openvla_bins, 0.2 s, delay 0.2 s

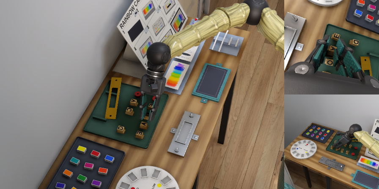R 20 74 1745, -17 94 30, -94 -24 23, 21. Camera 1472, -3 -64 -77

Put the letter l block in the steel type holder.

164 132 126 128 131 131 25
